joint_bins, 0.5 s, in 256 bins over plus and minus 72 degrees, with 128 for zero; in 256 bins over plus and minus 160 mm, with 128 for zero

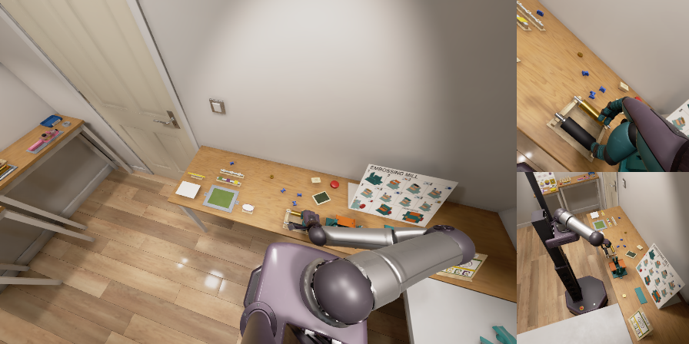R joints 57 98 33 127 -3 -59 -71, 354 27 905, 0 0 -100, 99 13 0, 40, tips 15 20 124, 24 74 125, 6 75 125, -10 41 66, -22 39 60. Torso joints 948. Base. Camera 10 172 1822, 53 16 -83, 28 -96 0

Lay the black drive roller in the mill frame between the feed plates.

126 135 128 123 128 123 131 106 128 128 128 128 128 128 128 128 128 128 128 128 128 128 128 128 128 128 128
